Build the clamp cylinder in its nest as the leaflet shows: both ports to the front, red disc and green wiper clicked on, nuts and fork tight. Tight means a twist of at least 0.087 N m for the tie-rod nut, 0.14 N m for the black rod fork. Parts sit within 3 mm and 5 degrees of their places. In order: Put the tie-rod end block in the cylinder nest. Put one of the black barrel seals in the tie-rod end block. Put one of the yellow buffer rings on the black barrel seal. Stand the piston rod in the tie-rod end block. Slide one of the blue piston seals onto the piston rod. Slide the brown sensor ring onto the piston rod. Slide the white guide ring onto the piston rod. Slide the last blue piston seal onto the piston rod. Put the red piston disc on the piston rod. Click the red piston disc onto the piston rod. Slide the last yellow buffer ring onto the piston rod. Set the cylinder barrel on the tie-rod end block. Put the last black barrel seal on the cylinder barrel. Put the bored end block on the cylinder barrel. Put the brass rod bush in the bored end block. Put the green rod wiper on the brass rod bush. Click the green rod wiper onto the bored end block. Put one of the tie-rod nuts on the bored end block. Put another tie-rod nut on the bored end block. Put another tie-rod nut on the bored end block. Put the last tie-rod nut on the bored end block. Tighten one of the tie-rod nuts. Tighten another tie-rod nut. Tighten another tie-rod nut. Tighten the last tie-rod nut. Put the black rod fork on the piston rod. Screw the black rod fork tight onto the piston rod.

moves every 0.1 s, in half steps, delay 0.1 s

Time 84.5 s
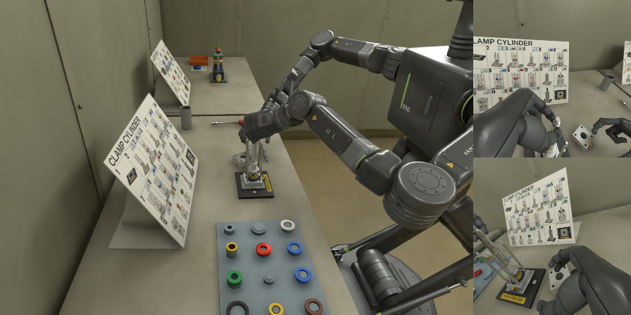C532 R517630493507553416400500492060t515509624i524584625m506584625r490540566l478539559e588564578 L511601453496574567600498509004t515467624i516442625m506455563r490458556l478458551e580583357

L502502494
L504504495
hold
L503502499
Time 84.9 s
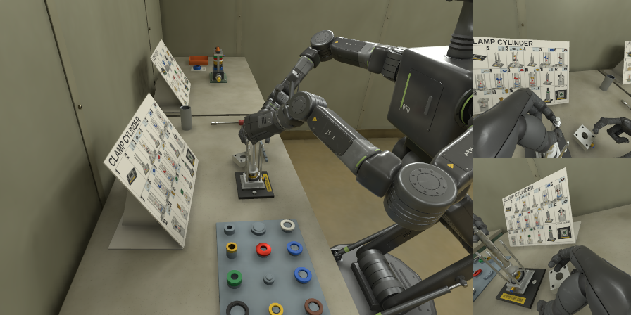C532 R517630493507553416400500492060t515509624i524584625m506584625r490540566l478539559e588564578 L511602453495574567600498509004t515467624i516442625m506455563r490458556l478458551e580584357

L503502499
L503504499
hold
L502500496
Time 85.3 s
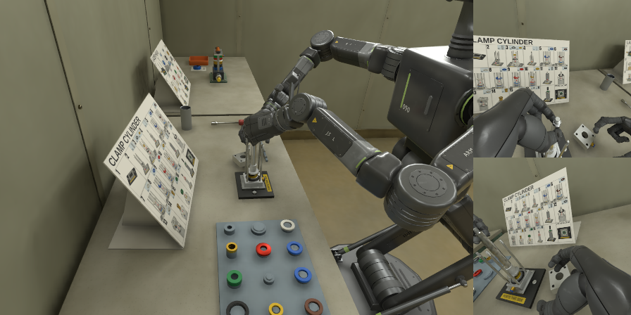C532 R517630493507553416400500492060t515509624i524584625m506584625r490540566l478539559e588564578 L511603453495574567600498509004t515467624i516442625m506455563r490458556l478458551e580584357

hold
hold
hold
L505502498
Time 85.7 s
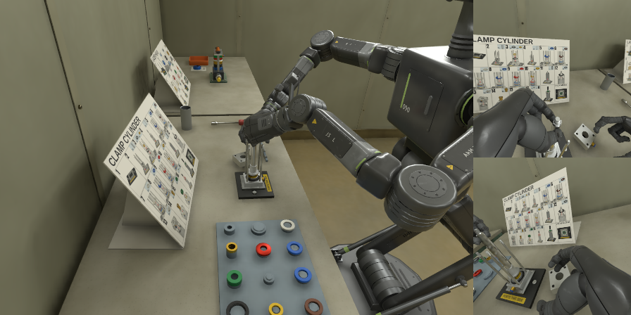C532 R517630493507553416400500492060t515509624i524584625m506584625r490540566l478539559e588564578 L511604453495574567600498509004t515467624i516442625m506455563r490458556l478458551e580584357

L507510499t502484495i502515495r500499500
Lt501495499i501505499r500499500
Lt500501500i500499500r500501500
L503496499t500501500r500501500
